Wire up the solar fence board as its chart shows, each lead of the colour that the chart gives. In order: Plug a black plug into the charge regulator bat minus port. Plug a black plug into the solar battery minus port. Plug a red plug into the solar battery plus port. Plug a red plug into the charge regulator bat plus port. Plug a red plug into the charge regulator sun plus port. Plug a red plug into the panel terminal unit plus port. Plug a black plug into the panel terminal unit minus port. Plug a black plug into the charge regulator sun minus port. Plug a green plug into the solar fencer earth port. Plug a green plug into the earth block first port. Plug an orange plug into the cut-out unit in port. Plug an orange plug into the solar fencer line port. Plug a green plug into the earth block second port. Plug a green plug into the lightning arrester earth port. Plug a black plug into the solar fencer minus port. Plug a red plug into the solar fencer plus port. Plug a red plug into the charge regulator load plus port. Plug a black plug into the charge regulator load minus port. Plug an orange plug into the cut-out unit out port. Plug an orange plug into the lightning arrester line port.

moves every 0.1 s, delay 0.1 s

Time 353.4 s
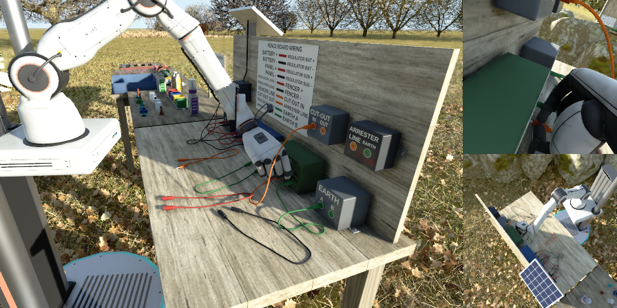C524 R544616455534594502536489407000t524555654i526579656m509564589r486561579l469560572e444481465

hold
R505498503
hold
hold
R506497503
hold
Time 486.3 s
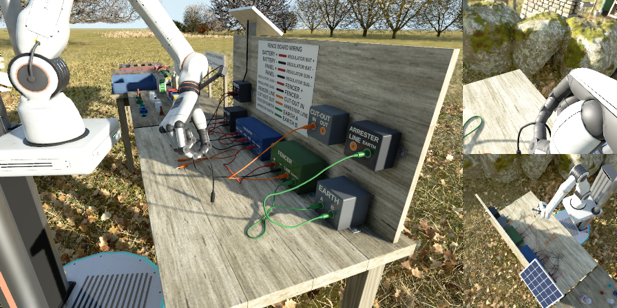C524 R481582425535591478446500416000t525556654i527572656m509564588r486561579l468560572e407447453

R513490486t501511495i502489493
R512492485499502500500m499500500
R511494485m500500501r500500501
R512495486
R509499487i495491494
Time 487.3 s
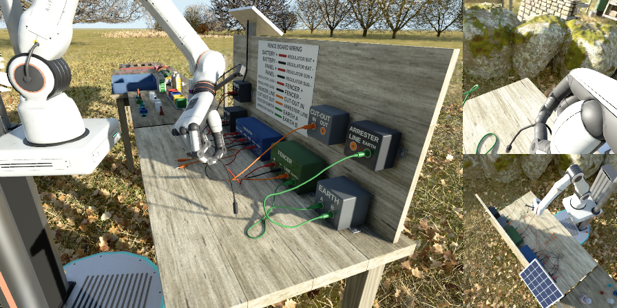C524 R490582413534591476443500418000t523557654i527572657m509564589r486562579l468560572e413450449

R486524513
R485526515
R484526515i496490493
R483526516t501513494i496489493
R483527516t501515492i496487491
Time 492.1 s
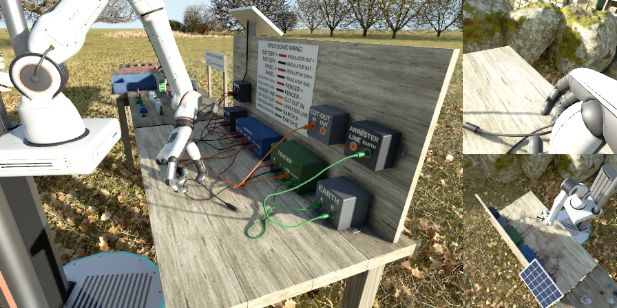C524 R472612433535591476443500418025t524534654i524598656m509562605r486557594l470556585e426461464

R513494490500502500500t500506499i501495498m500500499r500500499l500500499
R520494485500503500500t500498500i500499500m500500501r500499500l501500500
R524497483500503500500t500499500i500497500m500500501r500499500
R526501482500504499500r500500501l500500501
R524505483500504499500t501504500
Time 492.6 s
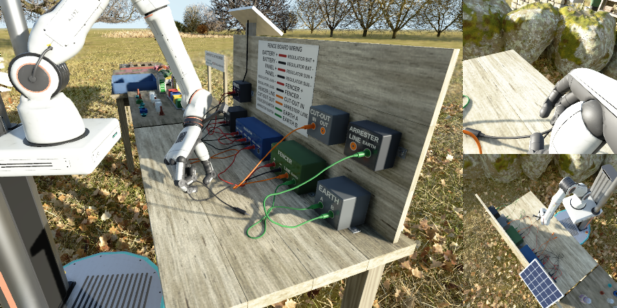C524 R480610427533591475440500420017t524539654i524592656m509562606r486557594l470555584e429462460

R518506487
R510505492500501500500t501512496i502489495m500500497r500501497l501500497
R504502496t500502500i500499500m500501500r500500499l501500500
R500500499t500504498i501495498m500500499r500500499l501500499
Rt500496503i499505503m500500502r500500501l500500501
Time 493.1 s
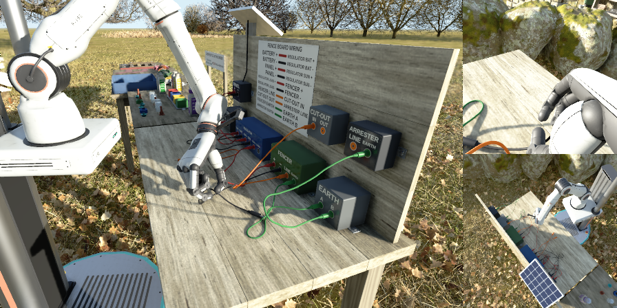C524 R489613421532591474436500423002t525549652i526583654m509562604r486557592l470556583e435467457

Rt500498502r500500501
hold
hold
R495494503
R490488507
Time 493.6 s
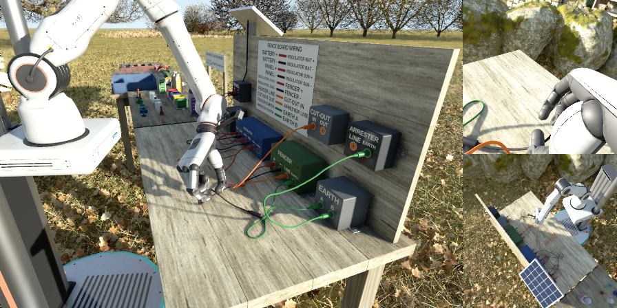C524 R489613421532591473436500423008t525545655i525588657m509562606r486557594l470556584e435467457

R488480508
R489474507
R493470504
R497469502
R499480500
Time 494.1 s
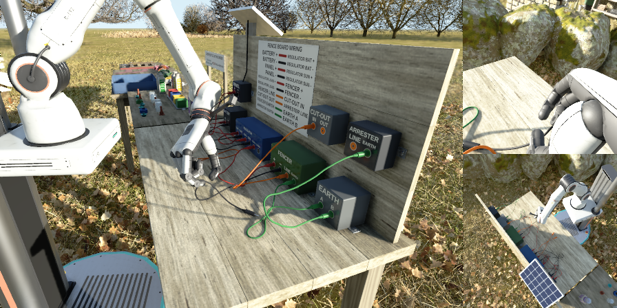C524 R484601425533591474436500423008t525545655i525588657m509562606r486557594l470556584e425459457

hold
hold
hold
R499499500
hold
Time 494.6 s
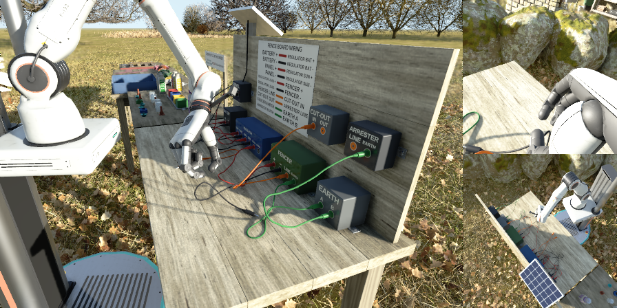C524 R484596425532591474436500423008t525545655i525588657m509562606r486557594l470556584e422456456

R503499495
R509499487
R518500477500499500500
R527502468500498499500
R532507464500497499500
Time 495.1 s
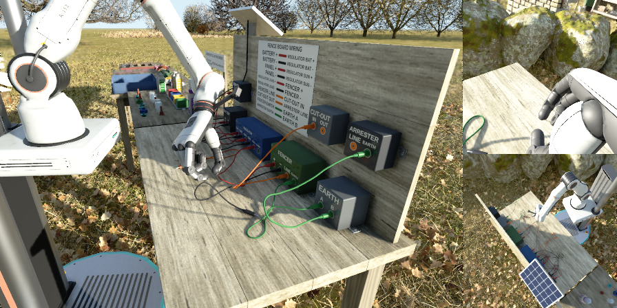C524 R488596420532591474437500423008t525545655i525588657m509562606r486557594l470556584e424457454

R533513466499496499500
R530520474499495499500
R526527484500494499500
R521530495500494499500
R517529504499494499500
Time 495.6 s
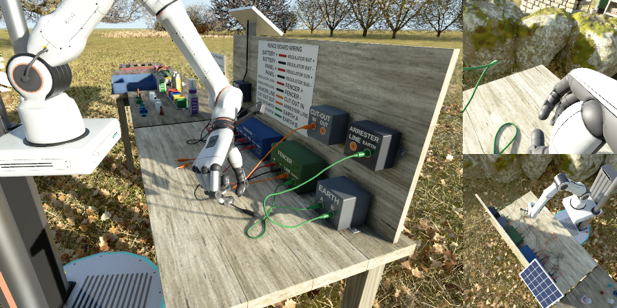C524 R505606404534591477443500418008t525545655i525588657m509562606r486557594l470556584e436467447

R513523511499495499500
R510516516
R509510518
R507507517
R506505514
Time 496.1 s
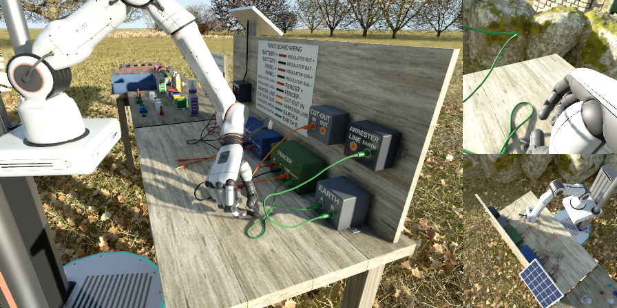C524 R513617410536591478448499414008t525545655i525588657m509562606r486557594l470556584e444477450

R504504509
R502502504
R499501501
hold
hold
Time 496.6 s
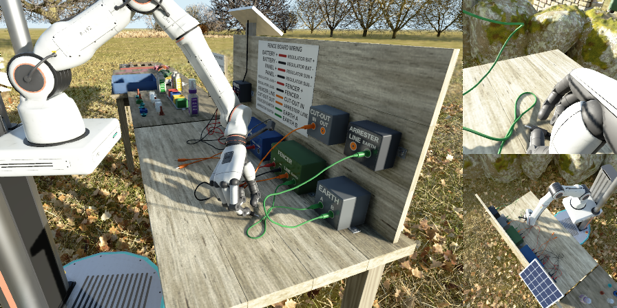C524 R515619414536591478448499414008t525545655i525588657m509562606r486557594l470556584e445479453

hold
R498503501
R498506502
R498509502
R498510502
R498508501
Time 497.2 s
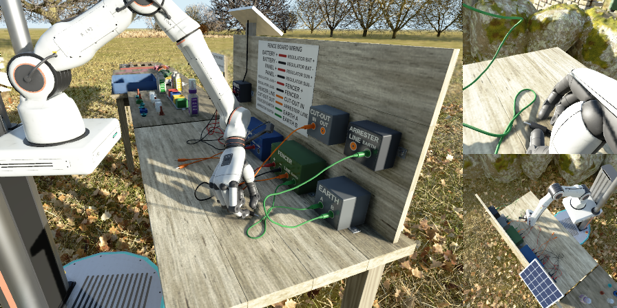C524 R514622415536591478448500414008t525545655i525588657m509562606r486557594l470556584e446481453

R499504500
hold
hold
Rt499506500i500495500
hold
hold
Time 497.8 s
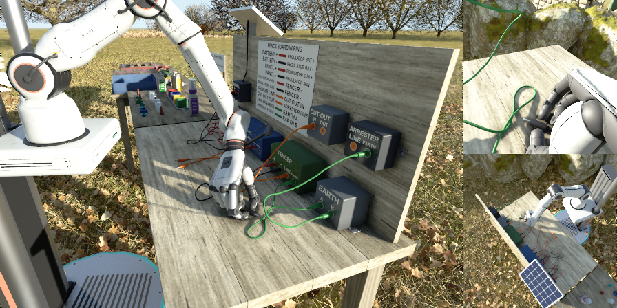C524 R514624415536591478449500414006t525547654i525587656m509562606r486557594l470556584e447482454

Ri500495500
hold
Rt499502500i500495500
Rt499499500i500499500
Rt500501499i501497499m500500498r500500499l501500499
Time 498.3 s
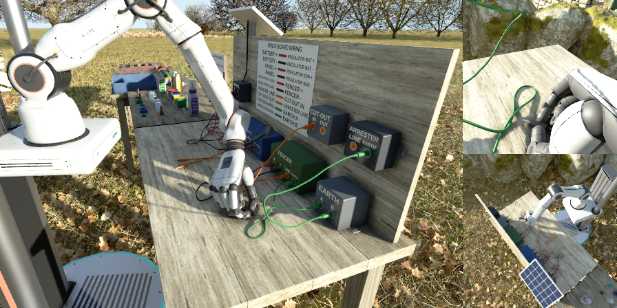C524 R514624415536591478448500414000t525551654i526581657m509561605r486557594l470556584e447482454

Rt500504499i501495498m500500495r500500496l501500496
Rt500506498i501494497
Rm500500495r500500496l501501496
Rm500500495r500500496l501501496
Rr500500496
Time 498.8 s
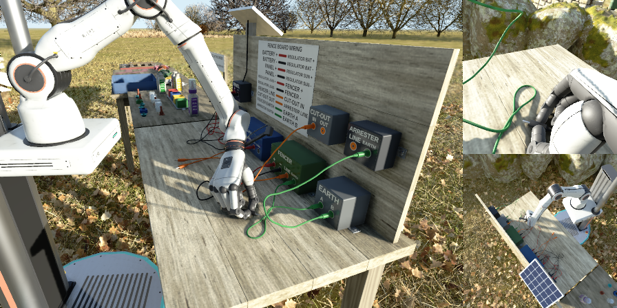C524 R514624415536591478448500414000t525552654i526579656m509562600r486557590l470556580e447482454

Rm500500496r500501496l500501497
Rm500500496r500501496l500501497
hold
R499500499t501511496i502490495m500501497r499501497l500501498
R498498499t502519491i504482490r499502499
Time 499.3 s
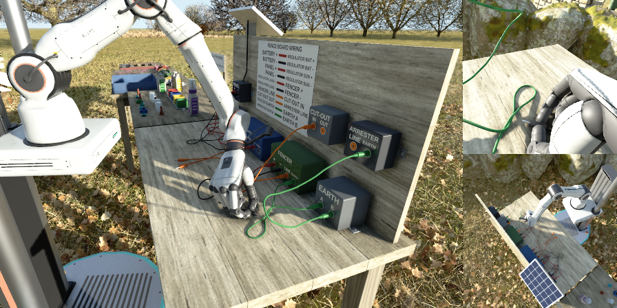C524 R514624415536591478448500414000t525552654i526579656m509562593r486558583l470558575e447482454

R498495498t503524487i505478486m500502498r499502498l500501499
R498492497t503523488i505479487m500501498r500502498l500501498
R493487494501499500500t502519491i504483490m500501497r500501497l500501497
R486480489501497500500t501514493i503486493m500501496r500501497
R477473491501494499500t501511495i502489495r500502498l500501498
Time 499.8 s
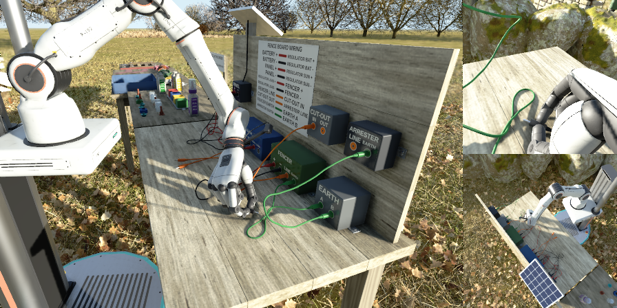C524 R513621414536591479449500414000t525553654i526578656m509564590r486560580l469559572e445479453

R467469499502492499500t502514493i503487493m500500499
R463469510502491499500t502517492i503484491m500500501l500500501
R463471519502491500500t502519490i503482489
R465475527502491500500t503521488i502480487l501499501
R468478533502490500500t504523486i501478485m500500501r499500500
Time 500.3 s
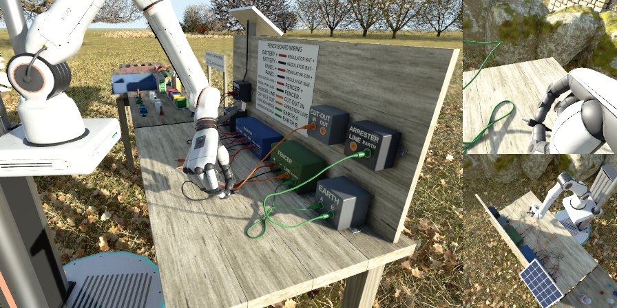C524 R497605417540591488463504407000t525553655i530578657m509565588r486562579l468560572e426459451

R473482538502490501500t504524486i503477484
R478487543502490501500
R485492547503490500500
R491497550503490500500
R497501550503490501500
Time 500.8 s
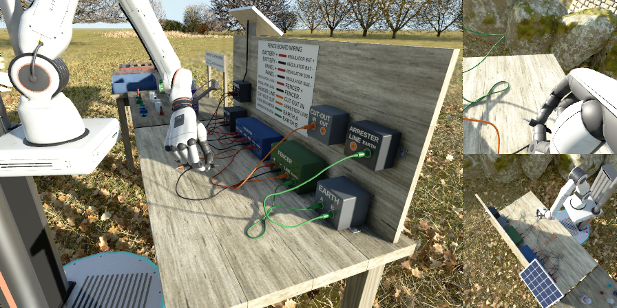C524 R484596439543590498481507402000t524554654i526578657m509565589r485561579l469559572e409449457

R502504551503490501500
R506507550504490501500
R510509549504490501500
R514511547503490501500
R518514547503489500500
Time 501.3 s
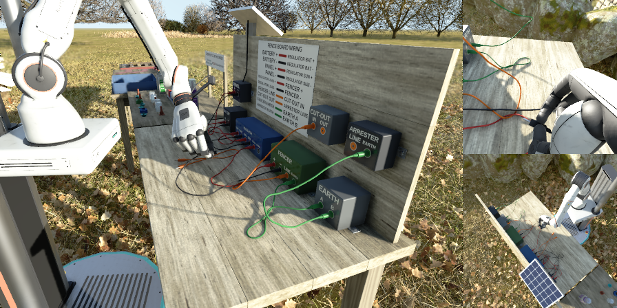C524 R485599467541591510498511401000t524554654i526578657m509565589r485561579l469559572e409451466

R521516543504489500500
R524518540504490501500
R527520539503490501500
R529522536503489500500
R527520530503490500500
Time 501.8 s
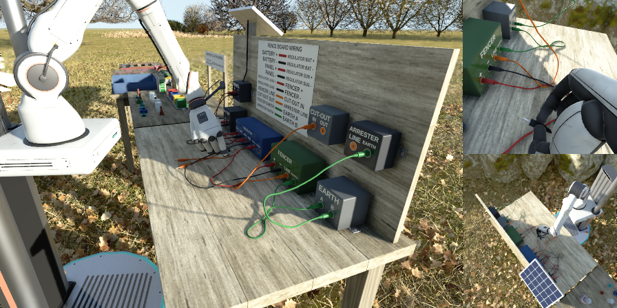C524 R498609491537591521517516403000t524554654i526578657m509565589r485561579l469559572e418460477

R521515522503493500500
R513509513502496500500
hold
R502500500
R500499499t505523488i505478486
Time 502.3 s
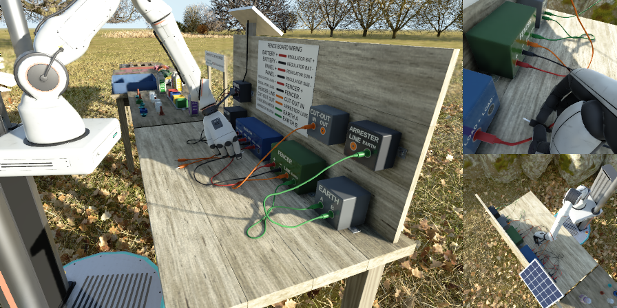C524 R507616502533590527527519406000t524554654i526578657m509565589r485561579l469559572e425468481

Rt504519490i504482489m500500499r500501499l500501499
Rt503514493i503485492m500501497r500502498l500501498
Rt502511495i502489494m500500498r500501498l500501499
Rr499500500l501500500
Rm500499502r500499501l501499501
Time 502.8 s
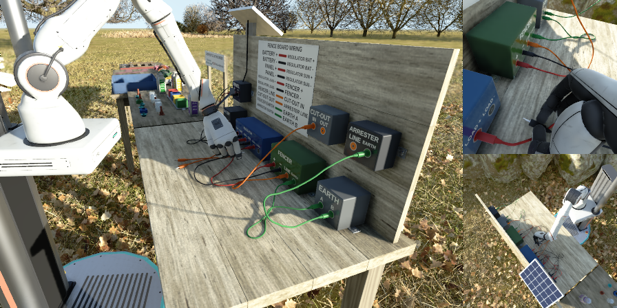C524 R507616502533590528527519406000t524553655i526578657m509565586r486562577l468561570e425468481

hold
hold
hold
hold
hold
hold
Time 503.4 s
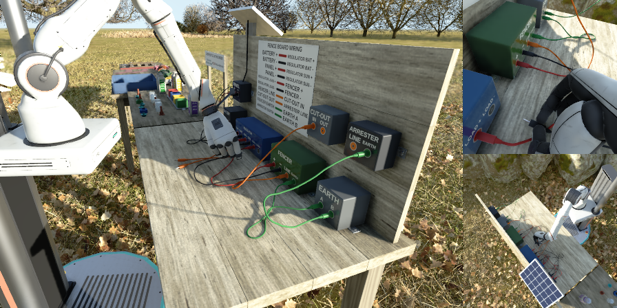C524 R507616502533590528527519406000t524553655i526578657m509564588r486561579l468560571e425468481

hold
hold
hold
R500499499500499500500
R507499501500497502500
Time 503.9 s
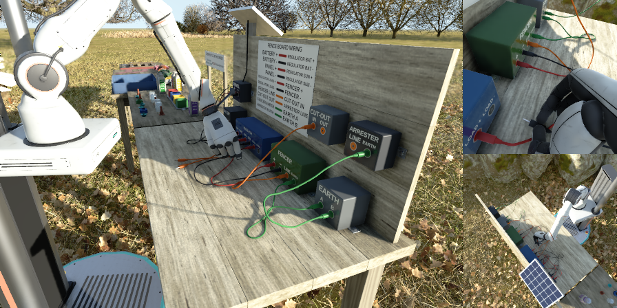C524 R507616502533590528528519406000t524553655i526578657m509564588r486561579l468560571e425468481

R514499502499494503500
R517498502498493504500
R516498503499493504500t503513494i503487493l501500501
R517498505500496502500t502512494i502489493
R518499505
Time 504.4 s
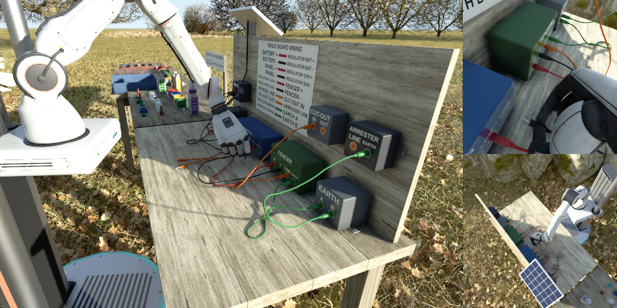C524 R515616503524593529536519409000t524553655i527578657m509564588r486561579l468560572e428470480

R515499505
R510498504
R506499502500500500500
R505499501
R505498501
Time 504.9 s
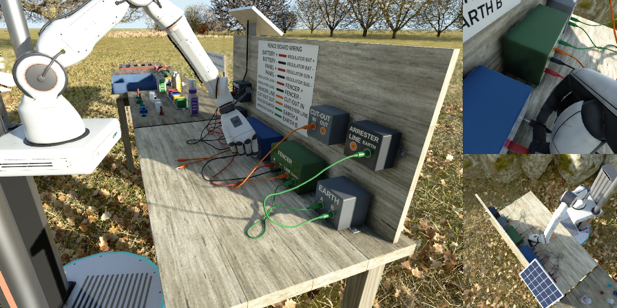C524 R522616506524593529537519409000t524553655i526578657m509564588r486561579l469560572e431474481

R503498501500500499500
R502499500
Rt503513494i503487493
Rt503515492i503485491
Rt504518491i504483490
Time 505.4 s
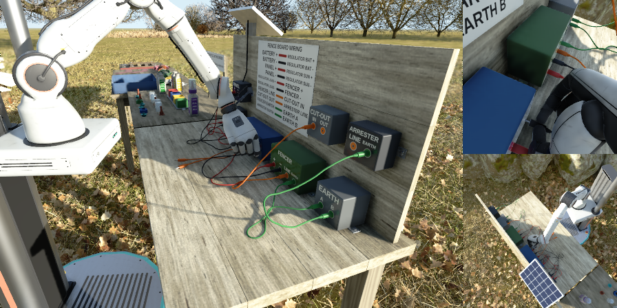C524 R523616506524593529537519409000t524553655i527578657m509564588r486561579l469560572e432475481

Rt504521488i504480487
R500498500500499500500t505524486i505477485
R500498500500498500500t505525486i505476484
R501499500
R502498501501499499500
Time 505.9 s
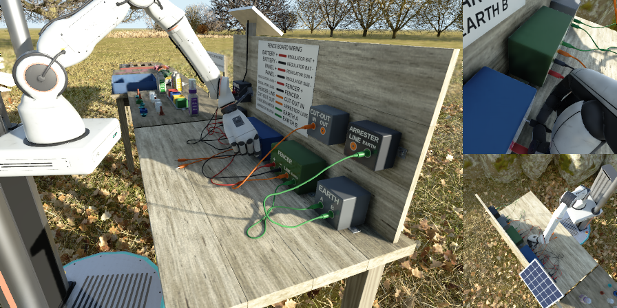C524 R523616506523593529538519409000t524554655i526578657m509564588r486561579l469560572e432475481

R503498501
R505498502
R507498503
R508497504
R508497504
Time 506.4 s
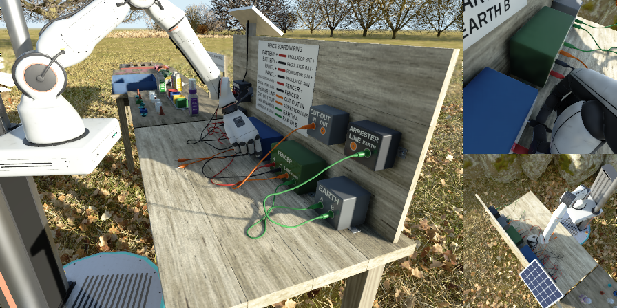C524 R524617507524593529538519410000t523554655i527578657m509564588r486561579l469560572e432475481

hold
hold
hold
R504498502500499500500
R504498502
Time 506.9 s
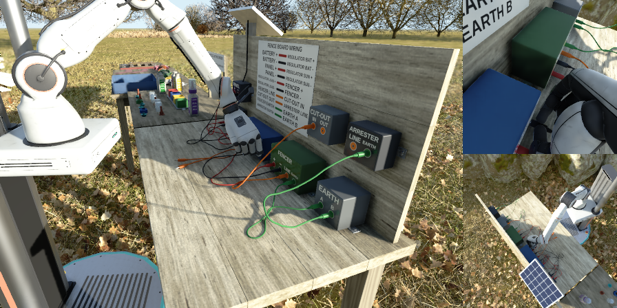C524 R525616507524593529538519410000t523554655i527578657m509564588r486561579l469560572e433476481

hold
R506498502
R507498503
R507497503
R508497503
R509498504
R509497504
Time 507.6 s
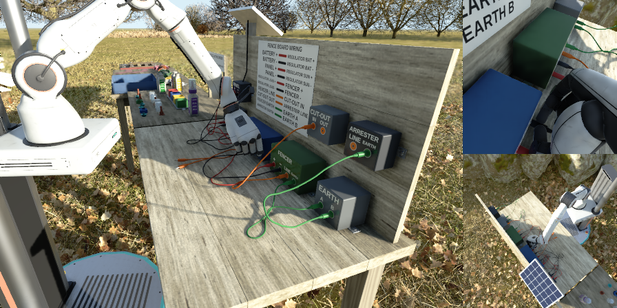C524 R525616507523593529539518410000t522554654i526578657m509564588r486561579l469560572e433476481

R509496505
hold
R508499502
R508500501
R508499502
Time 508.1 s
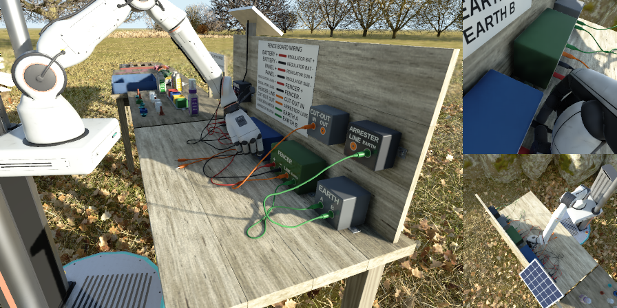C524 R526616507524593529539519410000t521554654i526578657m509564588r486561579l469560572e433476481

R507498503
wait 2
R504499502
R502499502
R499500501
R497500500
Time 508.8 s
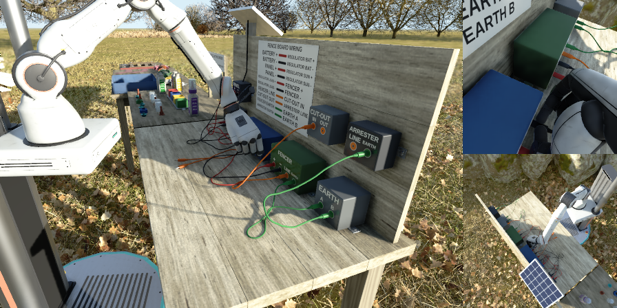C524 R526616507524593529539519410000t522554654i527578657m509564588r486561579l469560572e433476481

hold
hold
R500499501t504519490i503481489
R502499501t501507497i501493497
Rt500499500i500501500l500500501
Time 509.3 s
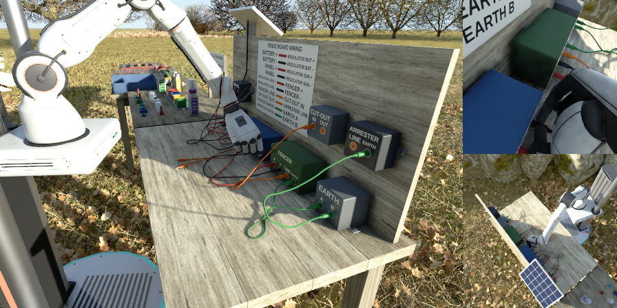C524 R525616507523593529539519410000t522554655i527579657m509564588r486561579l469560572e433476481

Rt500498500l500500501
Ri500502500l501500500
Rt501497500i500502500l501500500
Rt501494500i499506500m500499503r500499502l501499501
Rt501492500i498509499m500499508l500500504
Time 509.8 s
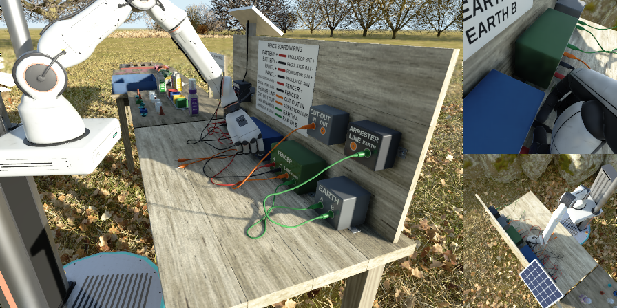C524 R526616508524593530539519410001t523550655i527582657m509564588r486561579l468560572e433476481

R498499499t501496500i498507499m500499508r500497509l500499505
Ri499502500m500500509r500498505l501497508
R497494498m499500508r500498509l502497507
R494485497t501500500m499499507r500499507l501500504
R491479497498496499500m500499505r500499506l501500502
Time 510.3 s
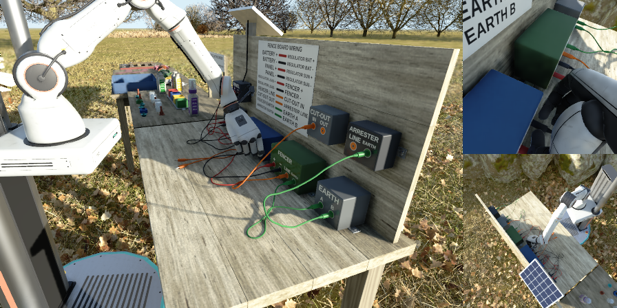C524 R525615508524593530539519410009t524545655i525589657m509563602r486558589l469556582e432475481

R488480497495490496500l500500502
R487483498493486494500
R485485499493485493500r500500501l501499502
R483486499494485493500l501499501
R482489499495485493500
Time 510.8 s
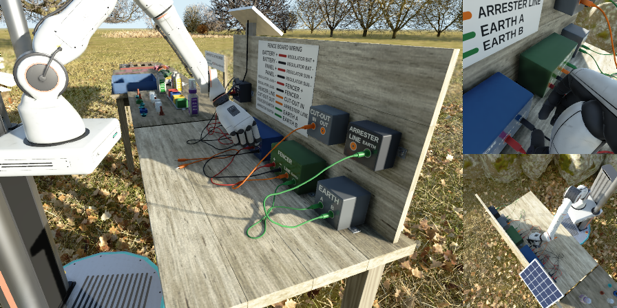C524 R519605507526593525559505419009t524545655i525588657m509561605r486557594l470556584e424466479

R482491500496484493500
R481493500497483493500
R481494499497483493500
R481495499498484494500
R482496499499484495500
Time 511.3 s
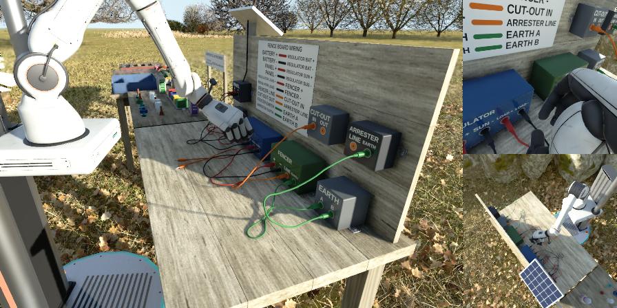C524 R509601507530592527581490442009t524545655i525588657m509561605r486557594l470555585e417459476

R482497499499483495500
R483497499500482495500
R483498499500482496500
R483499498501482497500
R483499499501482498500
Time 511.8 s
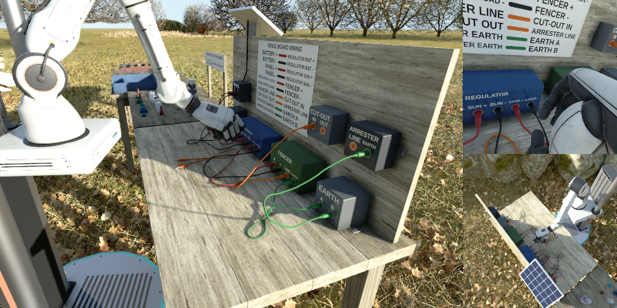C524 R500600508528590534594481471009t524545655i525588657m509561605r486557594l470555585e415456470

R483500498501481499500
R485500498501481499500
R486501498502482500500
R486502498502482500500
R487502498501481501500
